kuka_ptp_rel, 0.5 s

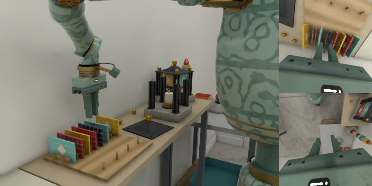R joints 106 74 -84 119 -125 131 -129, 361 -347 372, 1 0 -100, 78 62 1, 34. L joints 96 76 -122 108 -119 73 -138, 360 417 113, -1 -1 -100, -47 88 -1, 18. Torso joints 452. Base. Camera -383 701 379, 82 -51 -25, -53 -85 0

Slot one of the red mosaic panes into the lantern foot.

R: PTP_REL {A1 0.03, A2 0.01, A3 0.03, A4 0.11, A5 0.01, A6 0.04, A7 0.08}
L: PTP_REL {A1 -2.42, A2 2.54, A3 -0.44, A4 -3.05, A5 1.04, A6 -3.84, A7 -3.86}
